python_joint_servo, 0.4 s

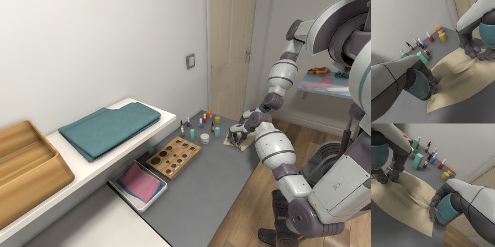R joints 38 87 -98 132 -17 -57 116, 270 -412 18, 0 0 -100, 96 -30 0, 5, tips 23 51 147, 30 73 150, 6 79 152. L joints 15 5 -67 110 -17 -80 42, 335 -252 20, 0 0 -100, -90 43 0, 0, tips 21 -48 152, 30 -64 155, 6 -68 153. Torso joints 562. Base. Camera 355 606 755, 28 -78 -57, -96 -27 -9
right.servo_j([0.657, 1.510, -1.718, 2.300, -0.296, -0.997, 2.032])
right.gripper.move(0.005)
right.move_thumb(0.023, 0.051, 0.147)
right.move_index(0.030, 0.073, 0.150)
right.move_middle(0.006, 0.079, 0.152)
left.servo_j([0.262, 0.082, -1.162, 1.915, -0.289, -1.398, 0.725])
left.gripper.move(0.000)
left.move_thumb(0.021, -0.048, 0.152)
left.move_index(0.030, -0.064, 0.155)
left.move_middle(0.006, -0.068, 0.153)
torso.move(0.562)
base.move(0.000, 0.000, 0.000)

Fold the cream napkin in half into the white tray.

right.servo_j([0.658, 1.509, -1.717, 2.299, -0.291, -0.994, 2.029])
right.gripper.move(0.000)
right.move_thumb(0.024, 0.059, 0.146)
right.move_index(0.029, 0.064, 0.149)
right.move_middle(0.006, 0.071, 0.152)
left.servo_j([0.262, 0.082, -1.163, 1.912, -0.290, -1.397, 0.725])
left.move_thumb(0.026, -0.083, 0.136)
left.move_index(0.028, -0.038, 0.142)
left.move_middle(0.007, -0.060, 0.149)
